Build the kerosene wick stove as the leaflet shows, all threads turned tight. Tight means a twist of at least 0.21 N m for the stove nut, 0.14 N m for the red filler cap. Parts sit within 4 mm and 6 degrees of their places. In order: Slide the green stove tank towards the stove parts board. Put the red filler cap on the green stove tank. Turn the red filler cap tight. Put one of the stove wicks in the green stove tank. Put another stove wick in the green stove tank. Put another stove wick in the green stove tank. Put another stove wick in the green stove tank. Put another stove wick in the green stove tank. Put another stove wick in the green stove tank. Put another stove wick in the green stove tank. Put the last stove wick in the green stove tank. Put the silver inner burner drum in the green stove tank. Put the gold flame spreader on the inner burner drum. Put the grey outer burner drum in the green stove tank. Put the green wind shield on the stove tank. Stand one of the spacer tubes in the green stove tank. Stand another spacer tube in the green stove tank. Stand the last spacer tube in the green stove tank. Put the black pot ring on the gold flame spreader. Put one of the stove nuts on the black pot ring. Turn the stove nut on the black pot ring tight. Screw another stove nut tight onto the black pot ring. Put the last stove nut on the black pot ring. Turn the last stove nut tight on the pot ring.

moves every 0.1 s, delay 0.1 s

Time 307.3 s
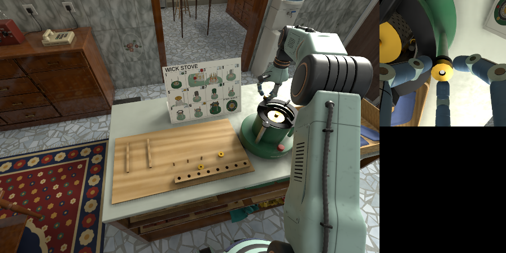C550 R593625405501600501493499600031t500476646i520511646m480512647e570550322 E488550

R500500500500441500500
R500500500500441500500
R500500500500441500500
R500500500500442500500
R500500500499441500500
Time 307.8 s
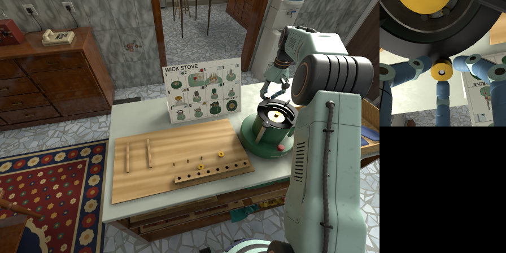C550 R593625405500600501404500528031t500476646i520511646m480512647e570550321 E488550

R499500500499440501500
R499500500500440501500
R500500501500442500500
R500500501500446500500t500505500i497498501m505497500
R500500500500465500500
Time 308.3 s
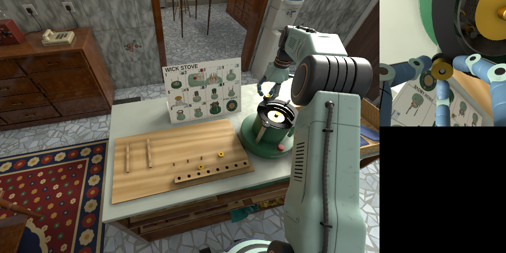C550 R593625405500600500425500434031t500476647i520511646m480512647e571551322 E488550

Rt500505500i499500500
Rt500499500i501501500m505497500
Rt500500499i501501499m505497499
Rt500506498i493496497m505496497
Rt500511496i487493495m509494495
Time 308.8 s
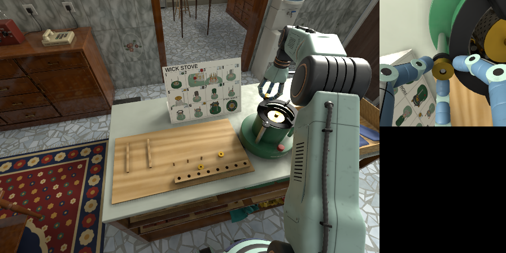C550 R593625405500600500448500414025t500478647i520512647m485509647e571551322 E488550

Rt500508497i491495497m505496496
Rt500508497i491494497m507495496
Rt500509497i490493496m509494495
Rt500510496i490492495m510494494
Ri489492495
Rm511493494
R500500500500504500500i489492494
R500500500500524500500t500511495i488492494
R500500500500546500500
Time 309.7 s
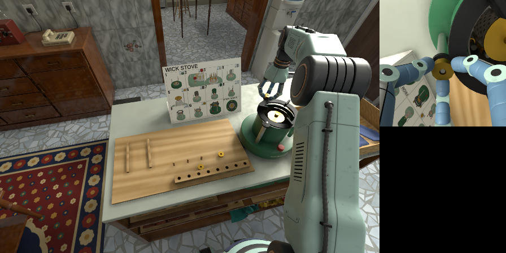C550 R593625405500600500442500419022t500480647i518510647m486509646e570551322 E488550

R500500500500556500500t500512495i487492493m511491493
R500500500500559500500t500513494i485492492m513490492
R500499500500559500500
R500499500500559499500
R499500500500560499500
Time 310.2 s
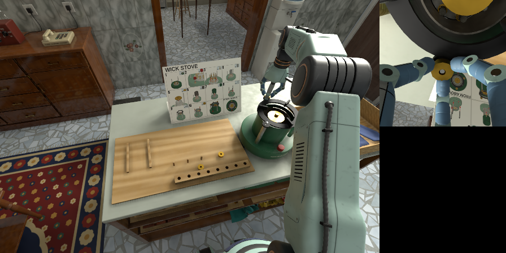C550 R593625405500600500402500521021t500480647i517510646m485509646e570551322 E488550

R499499499501559500500
R499499499501559500500
R499500499500559500500
R499500500500559500500
R499499500500558500500
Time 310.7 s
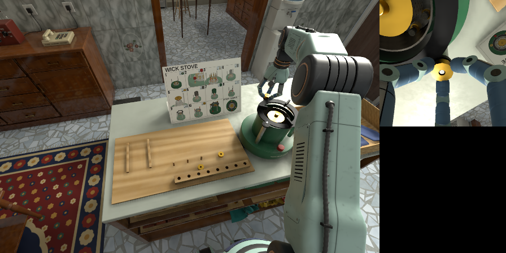C550 R593625405500600501475499597021t500480647i516509646m485509646e570550322 E488550

R499499499500559500500
R498500499500558500500
R498500500500559500500
R498499500500559500500i487491493m514489492
R499499500500559500500
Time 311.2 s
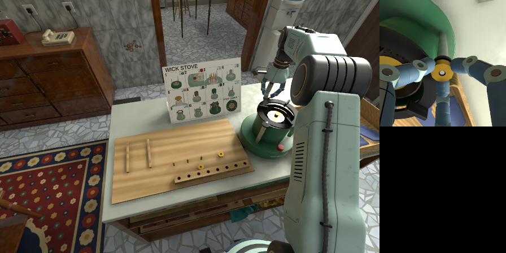C550 R593625405500600500568499574021t500481646i516510646m484509646e570551322 E488550

R499500500500559500500
R498500500500559499500
R498499500500560499500
R498499500500559500500
R499500500500558500500m514487491
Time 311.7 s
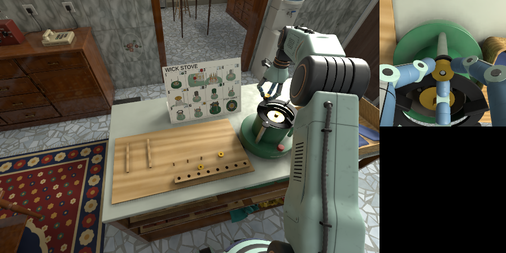C550 R593625405501600499596499472021t500482646i516510646m484510647e570551322 E488550

R499500500500558500500
R498500500500558499500
R498500501500559499500
R499499501500555500500t500509496i489494495m511490494
R499499501501535500500t500503499i496498498m503496498
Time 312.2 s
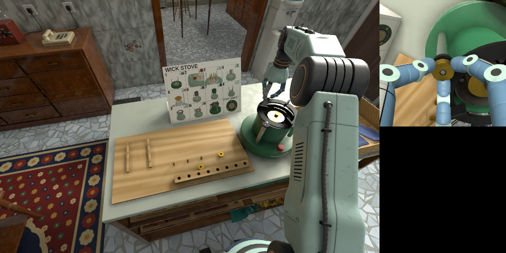C550 R593625405499600499510499400021t500481646i518509646m486511646e571552323 E488550

R499500501t500499500i500501500m498499500
R499500501500502500500t500496500i502503500m495499500
Rm495500500
R500500500m497500500
hold
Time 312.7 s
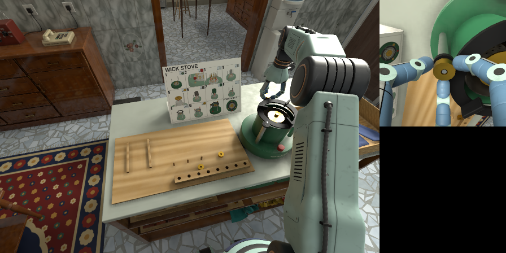C550 R593625405499600500499500400028t500478646i520511647m482511646e571552322 E488550

hold
R500500500500497500500m498501500
R500500500500479500500t500499500
R500500500500460500500
R500500500500451500500m499500500
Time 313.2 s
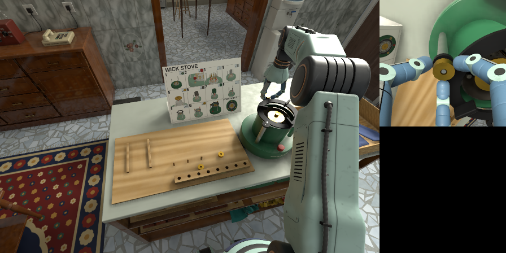C550 R593625405500600500520500402030t500477646i520512646m480512647e571551322 E488550

R500500500500450500500
R501500500500450500500
R501500500500450500500
R501500500500450501500
R500500500500450501500
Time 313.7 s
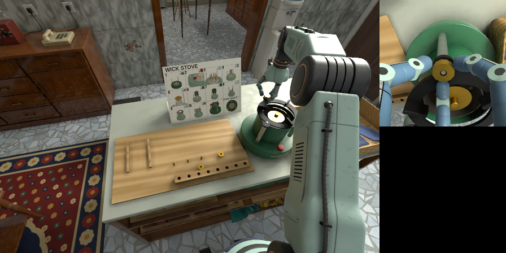C550 R593625405501600500591499459031t500476646i520512646m479512647e570551322 E488550

R500500500500450500500
R500500500500449500500
R500500499500450500500
R500500499500454500500t500504500i496498500m504497500
R500500500499471500500
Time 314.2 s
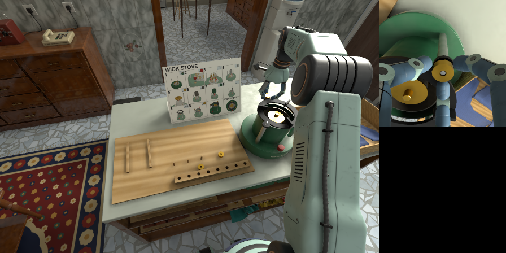C550 R593625405501600501587499548031t500477646i520512646m480512647e570550322 E488550

R500500500499489500500t500504500i496498500m504497500
Rt500504500i496498500m501500500
R500500500t500500501i499500499m502500499
Rt500504498i494496497m508496497
Rt500508496i489493494m513493494
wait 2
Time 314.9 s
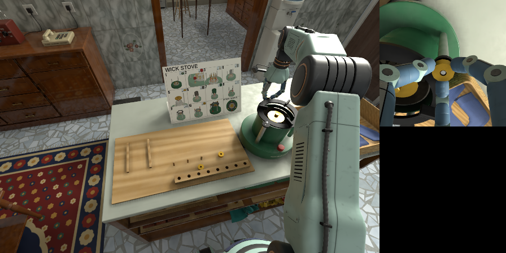C550 R593625405501600500578499563022t500482646i517509646m483509647e570551322 E488550

hold
R500500500500521500500
R500500500500542500500
R500500501501549500500
R500500501500550499500i487498495m508492495
R500499500500551499500i487502496m507489495
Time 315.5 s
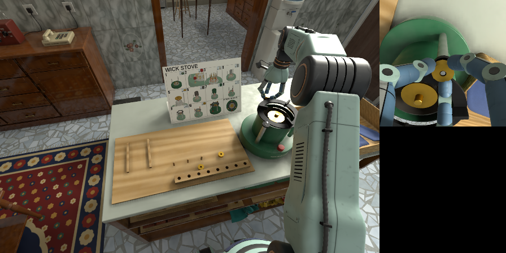C550 R593626405500600500600500510021t500482646i518504646m486513646e570551322 E488550

R500499499500551500500i486504496m506486495
R500499499500550500500t500508496i484505495m507483493
R500500499500548499500t500509495i481505493m508481492
R500500499500483500500t500510495i480505493m508480492
Rt500512495i486498494m506480493
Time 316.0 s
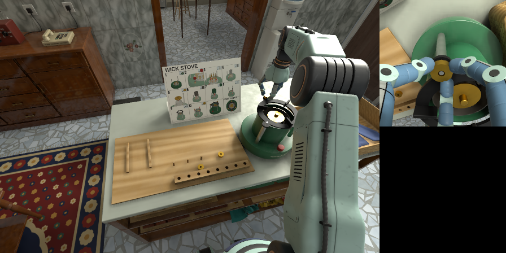C550 R593626405500600499585499447021t500479646i512511645m486512646e570552322 E488550

Ri490495495
Rt500513494i492492495m509484492
hold
R497500500500504500500t500518491i485488490m516480487
R497499500500511500500t500524487i479484485m522477481
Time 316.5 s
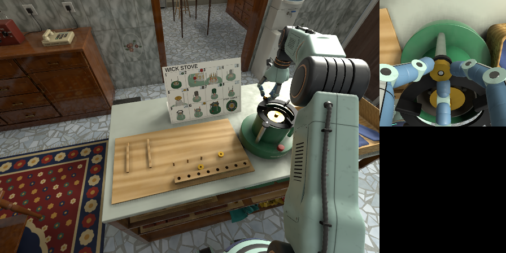C550 R593626405500600499591499459021t500480646i512511645m485510646e571552322 E488550

R497499500500517500500i479484484m522476481
R497500500500519500500
R498499500500517500500i478485485
R498499501500512500500
R498499501500508500500m518474482
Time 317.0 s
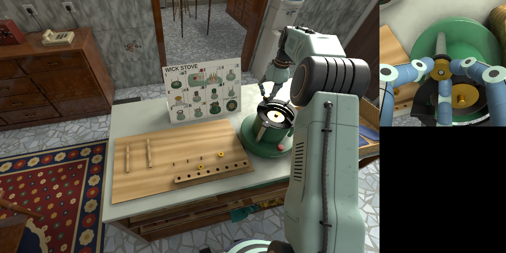C550 R593626405500600499576499435020t500480646i514509645m487511646e571552322 E488550

R500500500500497500500
hold
Ri478487485m517472482
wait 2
Rt500514493i487492493m513487491
Rt500501500i499499500m501499500
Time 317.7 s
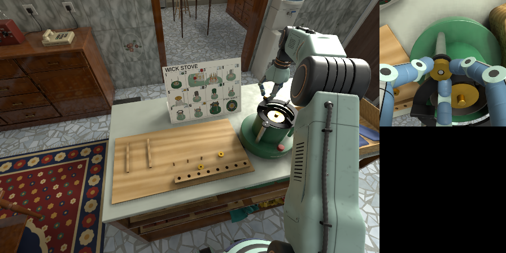C550 R594626405500600499577499436020t500479646i514509645m487511646e571552322 E488550

Rt500498500i502501500m498501500
Rt500496500i503502500m496501500
Ri503502499m496501499
Ri502501500
Rt500501500
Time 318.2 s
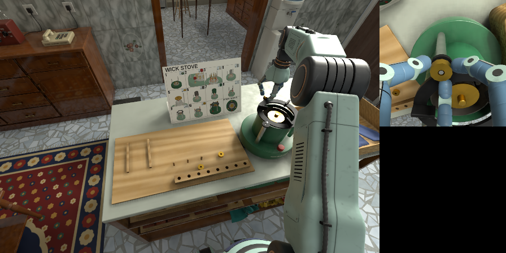C550 R594626405500600499577499436029t500475646i517511645m483513645e571552322 E488550

Rt500501500i503501501m497500501
R500496500t500501500i503501501m496500501
R499489499t500499500i503501501
R495480496500498500500t500497500i504502500m496500500
R489474490500492500500m497500500
R483474484500486500500i503501500
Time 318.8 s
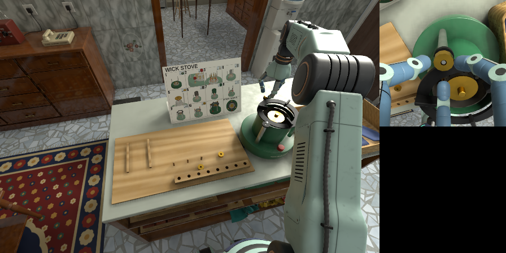C550 R592619403500600499578499438035t500474646i521513646m479513646e570550321 E488550

R478479479500480500500
R475486477500476500500
R474493476500474500500
R474499476499474501500
R473504476499475501500
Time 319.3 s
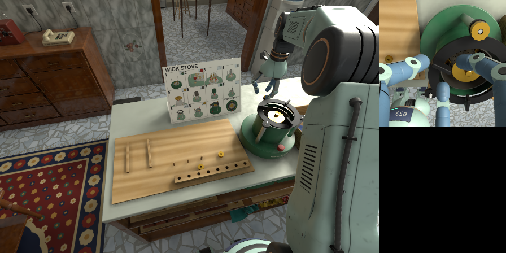C550 R579612392501600500597499475038t500473646i523513646m477513646e563533310 E488550

R474509476500475500500
R474517476500475500500
R475525476499475501500
R475533476499475501500
R474537476500475501500
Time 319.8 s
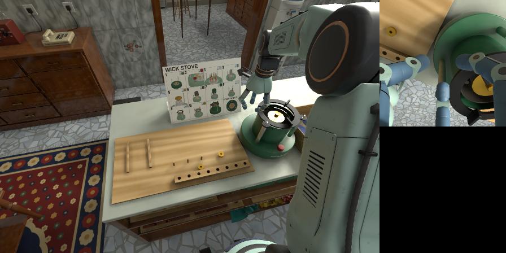C550 R565621378501600500597499523038t500473646i523513646m477513646e556525300 E488550

R474538476500475501500
R474539476500475500500
R474539476500474500500
R474539476500474501500
R474539476499475501500
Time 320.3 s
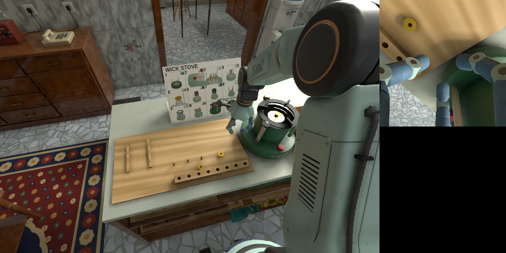C550 R549644364500600501572499569038t500473646i523513646m477513646e550524299 E488550

R476536477499478500500
R478532480500482500500
R483525484500488501500
R488518488
R493511493
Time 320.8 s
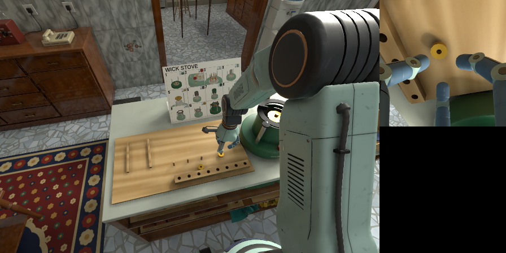C550 R540659355500600500550500586038t500473646i523513646m477513646e545527303 E488550

R498505497500500500500
R500501500
hold
hold
R501505501
R502512501
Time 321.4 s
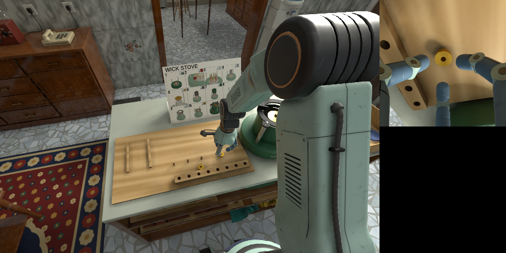C550 R538661354500600500550500587038t500473646i523513646m477513646e544528304 E488550

R502518501500499501500
R501520501t500504500i496498500m503498500
R501517501501500500500t500503499i496498499m504498499
R500512500t500504500i497498500m503498500
Rt500503499i496497499m504498499
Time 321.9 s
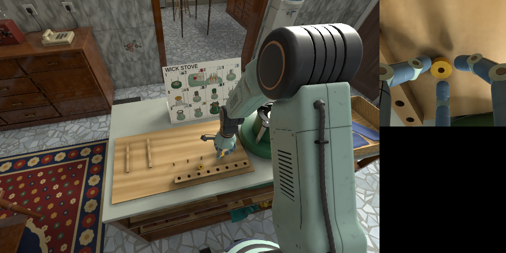C550 R539670354500600500550500587032t500476646i521512646m480512646e544533309 E488550

R500502500t500501501i499500501m500500501
R500500500t500503499i495497498m504497498
Rt500503501i497499501m502499501
Rt500504501i497498501m503498501
Rt500499500i500500501m499500500
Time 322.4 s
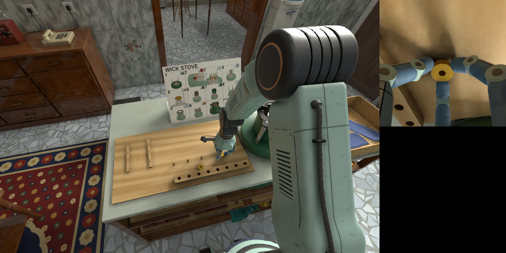C550 R539671354500600501550500587025t500479646i517510646m482510646e544534310 E488550

Rt500504498i494497497m506496497
Rt500508495i488493493m512493493
Rt500511495i486493492m514493493
R500496500i488493493
R501489501t500509496i488494493
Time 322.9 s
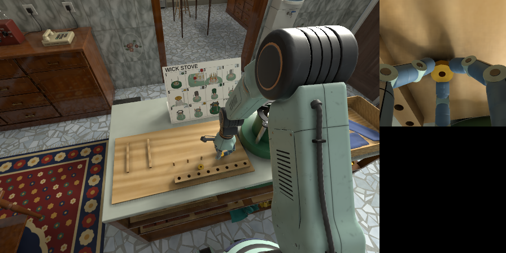C550 R539671354500600501550500587021t500481645i515508645m483510645e544534310 E488550

R504479503500498500500t500508496m513493493
R508469506500496500500t500505498i492497496m508495496
R513462509500493500500
R518459512499489500500m509495496
R522459513499486500500t500507497i490496495m511494495
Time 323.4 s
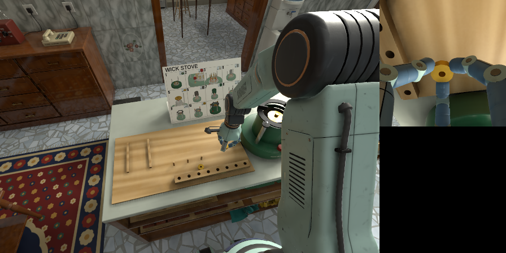C550 R545654358499600501540500592022t500480646i516508645m483510645e548526301 E488550

R525459513500485500500t500508497i488495495m512493494
R526460512500484500500t500509496i488495494m513493493
R527460510500483499500
R528461509500483499500
R529462507500484500500
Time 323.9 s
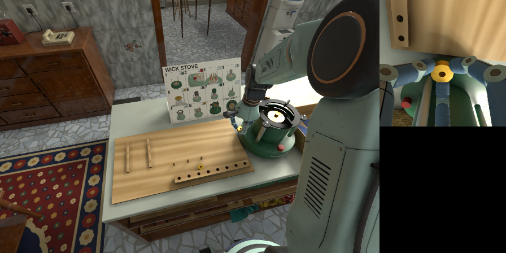C550 R559632364500600501510499599021t500481645i515509645m483510645e553520293 E488550

R529468504499484500500
R529475502500483500500
R529483500500484500500
R528490498500485500500
R525495497500488499500
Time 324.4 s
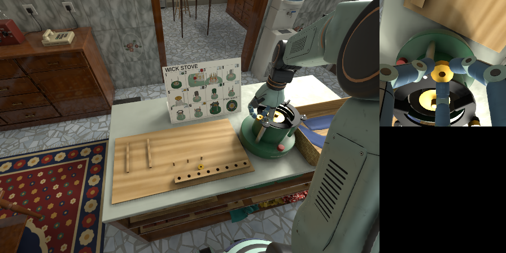C550 R573620365499600501483499598021t500481645i515509645m483510645e557518289 E488550

R518498498500493499500
R511500498
hold
R501500500
hold
R500500500
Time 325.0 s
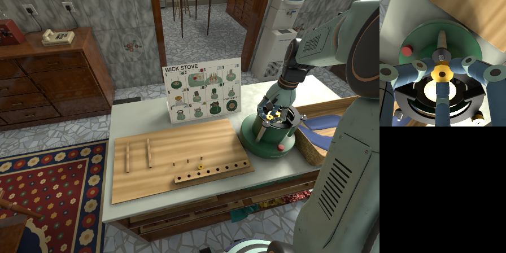C550 R580619364500600501474499596021t500481645i515509645m483510645e560518289 E488550

hold
Ri487496494
R500501500
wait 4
R500501499
R500503499
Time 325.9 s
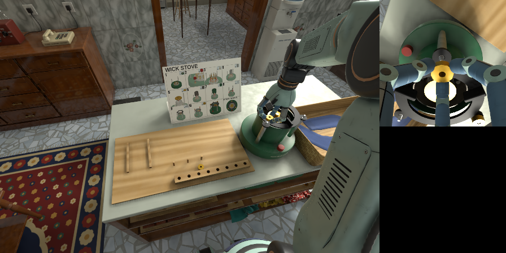C550 R580619364500600500474499597021t500481645i515509645m483510645e560518289 E488550

R500505500
R500505500
R500505500
R500506500
R500506500
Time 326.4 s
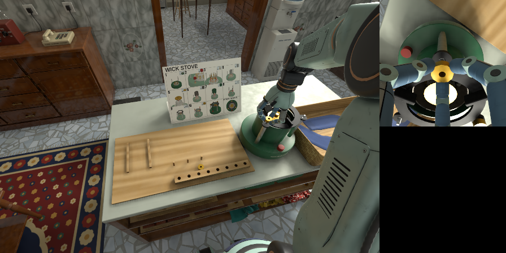C550 R580622363500600501474499597021t500481645i515509645m483510645e560518290 E488550

R500505500
R500505500
R500506500
R500504500
R500502500
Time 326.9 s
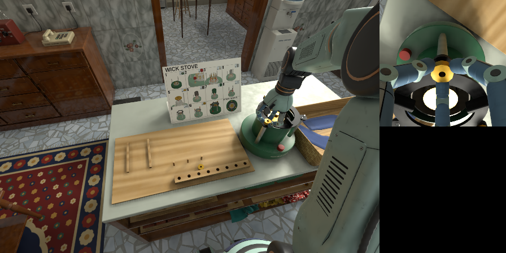C550 R580625363500600501474499597021t500481645i515509645m483509645e560519291 E488550

R500500500
hold
Rt500507497m514494493
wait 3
R500500501500524500500
R500500501500548500500
R500500500500556500500
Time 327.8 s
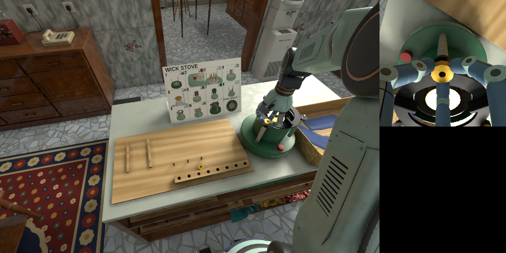C550 R580625363500600500499500600021t500481645i515509645m484510645e560519291 E488550

R500500500500556500500
R500500500500557499500
R500500500500558499500
R500500500500558500500
R500500500501557500500
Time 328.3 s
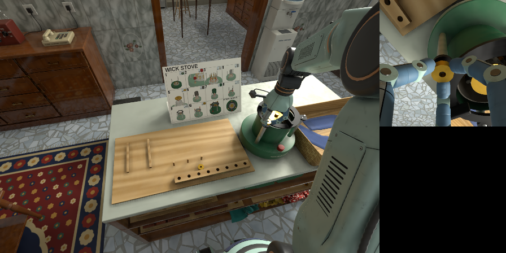C550 R580625363500600500581499558021t500481645i516509645m484510645e560519291 E488550

R500500499500558499500i486496494m513492493
R499500499500558499500
R499500500500558500500
R499500499500558500500
R499500499500558500500
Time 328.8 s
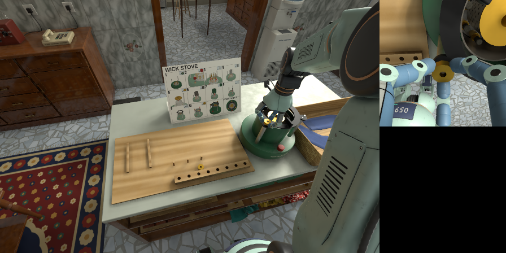C550 R580625363500600500585500447021t500481645i516509646m484511645e560519291 E488550

R499500499500557499500
R499500499500557499500
R499500500500554500500t500505498i489497495m510493495
R499500500500534500500t500502499i496499498m503498498
Rt500499500i501501500m499501500
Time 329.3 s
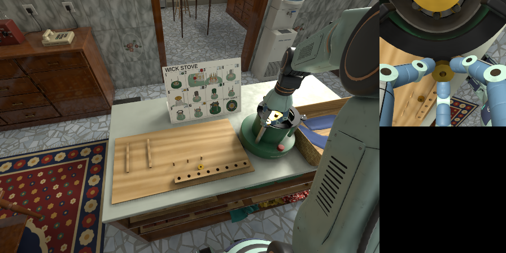C550 R580625363500600500500500400022t500481645i516509646m484510645e560519291 E488550

R498500500500502500500t500498500i501501500m498501500
R499500500500496500500
R499500500500477500500
R500500500500456500500m501500500
R500500500500446500500m501500500
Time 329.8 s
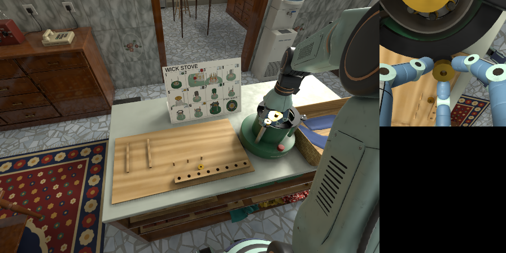C550 R580625363501600500509500400026t500479645i519511646m482512645e560519291 E488550

R500500500499445501500t500501500
R500500500499445501500
R500500500500445500500i498498499
R500500500500444500500i499499499
R500500500500445501500
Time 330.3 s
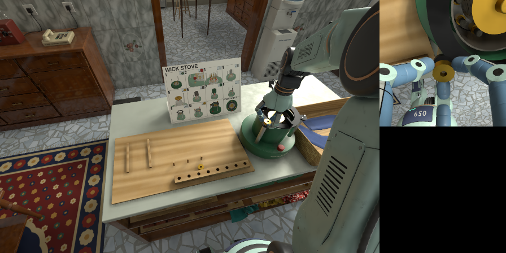C550 R580625363501600500590499456026t500480645i518511646m482512645e560519291 E488550

R500500500500445501500
R500500500500444500500i499499500
R500500500500444500500
R500500501500445501500m501499499
R500500500500446501500
